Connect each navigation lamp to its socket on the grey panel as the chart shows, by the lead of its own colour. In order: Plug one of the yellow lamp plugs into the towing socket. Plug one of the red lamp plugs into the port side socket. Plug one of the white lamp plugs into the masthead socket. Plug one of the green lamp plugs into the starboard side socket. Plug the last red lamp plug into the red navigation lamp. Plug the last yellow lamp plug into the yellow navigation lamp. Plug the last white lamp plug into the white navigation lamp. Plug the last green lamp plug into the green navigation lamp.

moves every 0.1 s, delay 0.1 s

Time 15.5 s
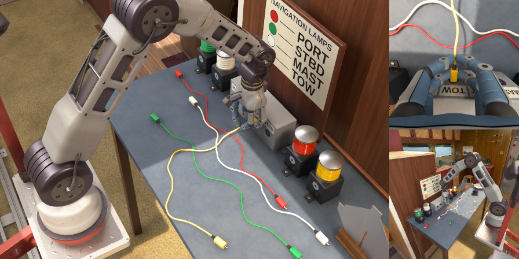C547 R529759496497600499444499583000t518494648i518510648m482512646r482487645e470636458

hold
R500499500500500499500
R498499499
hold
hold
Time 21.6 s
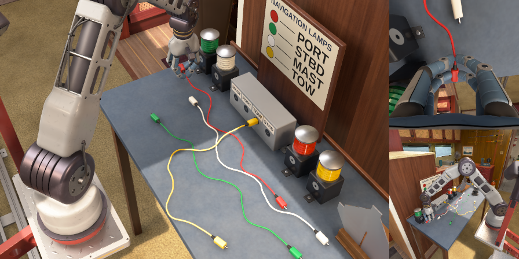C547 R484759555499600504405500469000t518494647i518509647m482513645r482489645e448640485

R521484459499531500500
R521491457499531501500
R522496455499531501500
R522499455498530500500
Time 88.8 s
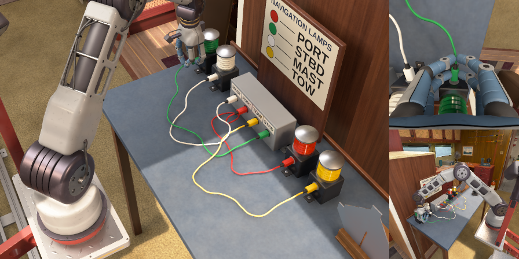C547 R488759566499600500442500582000t518497647i518512647m482513646r482489645e451649493

R509499505
R510500506
R510500505
R510498506
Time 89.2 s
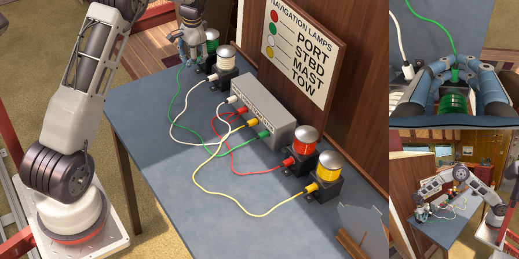C547 R489759567498600499442500582000t518496647i518512647m482513646r482489645e452650494

R512498507
R500500500500500500500
R500500500501500499500
hold
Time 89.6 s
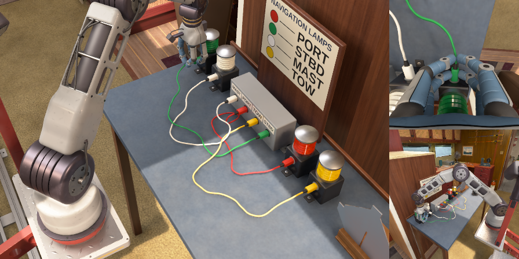C547 R489759567498600499442500582000t518496647i518512647m482514646r482489645e452651494

hold
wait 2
R500498500501501499500
R499498499
R499499499
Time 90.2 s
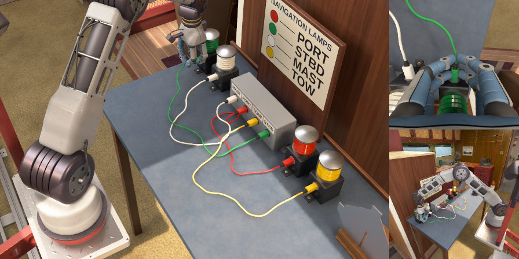C547 R489759567499600500443500582000t518497647i518512647m482514646r482489645e452649493

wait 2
Rt500528481i500459472m500461475r500536476
R500499500t500509492i500478487m500479489r500518490
Rt500486499i500504498m500503499r500495500
R499497499t500479500i500515499m500512500r500486501
R495489497t500478501i500519501m500514501r500485501
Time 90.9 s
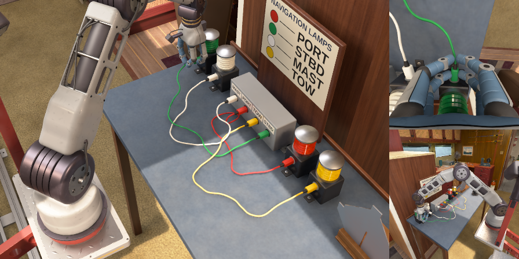C547 R489759567499600500443500582006t518489645i518512645m482515646r482486645e452649493

R490479494t500488501i500513501m500511501
R482469491t500497500i500505500m500504500r500496500
R475463487t500501500i500500501
R467460483i500499500m500499500r500501500
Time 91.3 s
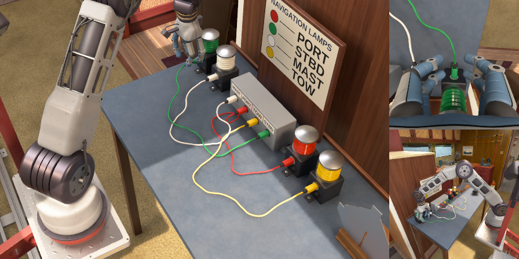C547 R485751564500600500443500582038t518473647i518527646m482527647r482473646e448644489

R463461480
R464467480
R468474483
R475481487
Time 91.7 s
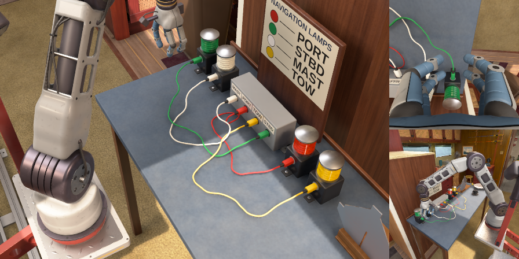C547 R471735556500600501443500582036t518474647i518526646m482526646r482474646e438632477

R483486490
R491493495
hold
hold
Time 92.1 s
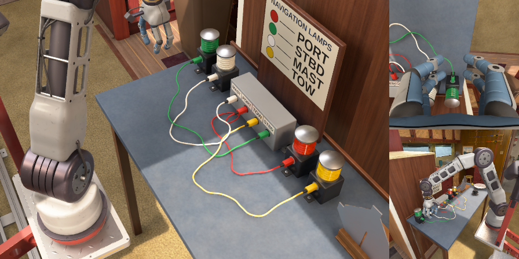C547 R463729551500600500443500582036t518474647i518526646m482526646r482474646e433627471

hold
hold
hold
hold
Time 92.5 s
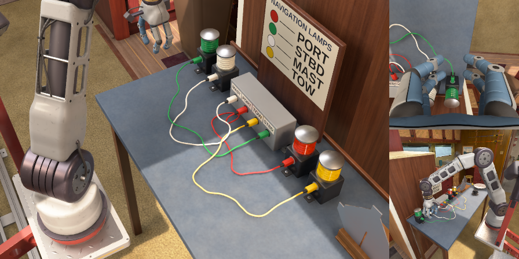C547 R463729552500600500443500582036t518474647i518526646m482526646r482474646e433627471

hold
hold
hold
hold
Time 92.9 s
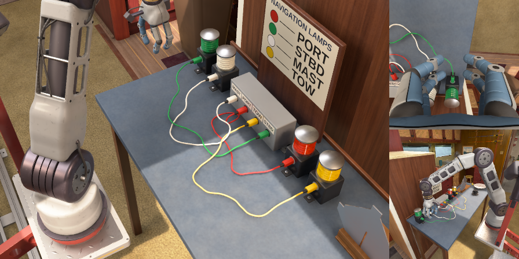C547 R463729552499600500443500582036t518474647i518526646m482526646r482474646e433627471

done
